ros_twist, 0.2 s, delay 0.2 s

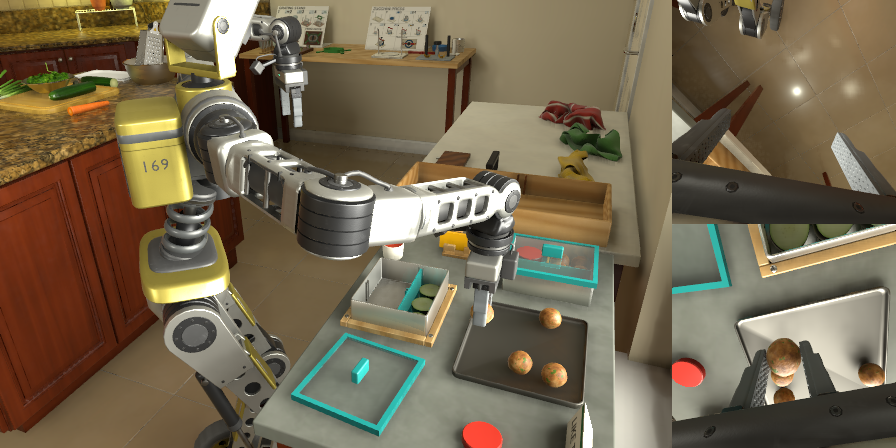R 400 -427 93, 0 0 -100, 67 74 0, 34. L 274 296 250, 0 0 -100, 0 100 0, 110. Base. Camera -46 -1061 637, 27 85 -45, 95 -32 -4

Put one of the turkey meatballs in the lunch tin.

right_twist: {linear: {x: -0.067, y: 0.221, z: 0.005}, angular: {x: 0.00, y: 0.00, z: 0.00}}
right_gripper: {position: 0.033}
left_twist: {linear: {x: 0.000, y: 0.000, z: 0.000}, angular: {x: 0.00, y: 0.00, z: 0.00}}
left_gripper: {position: 0.110}
cmd_vel: {linear: {x: 0.000, y: 0.000}, angular: {z: 0.00}}
